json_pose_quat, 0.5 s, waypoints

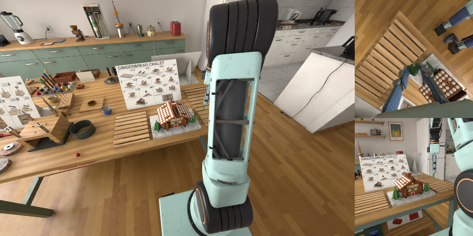R 515 -170 961, 0 0 -100, -89 45 0, 33. Base. Camera -1 118 1387, 68 -15 -72, -21 -98 0
{"arm": {"position": [0.515, -0.170, 0.961], "rotation": [0.001, 0.522, -0.853, 0.001], "gripper": 0.033}, "base": [0.000, 0.000, 0.000]}

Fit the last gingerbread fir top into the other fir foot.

{"arm": {"position": [0.478, -0.094, 0.967], "rotation": [0.001, 0.720, -0.694, -0.001], "gripper": 0.024}}
